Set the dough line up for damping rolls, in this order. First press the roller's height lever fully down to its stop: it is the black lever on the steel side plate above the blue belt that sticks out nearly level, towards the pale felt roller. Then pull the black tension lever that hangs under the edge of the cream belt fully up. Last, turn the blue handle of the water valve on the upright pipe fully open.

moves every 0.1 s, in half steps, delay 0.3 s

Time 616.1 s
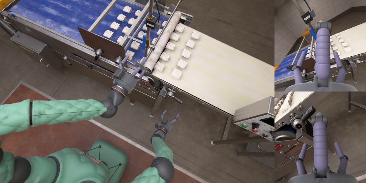C568 R568767309557531576580500440102e526667228 L503635338551500586586500449102e396598262

hold
hold
hold
hold
hold
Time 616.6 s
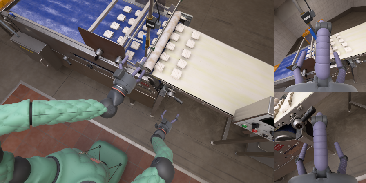C568 R568767309557531576580500440102e526667228 L503635338551500586586500449102e396598262

hold
hold
hold
hold
hold
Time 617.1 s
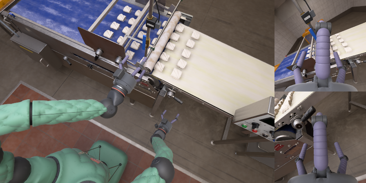C568 R568767309557531576580500440102e526667228 L503635338551500586586500449102e396598262

hold
hold
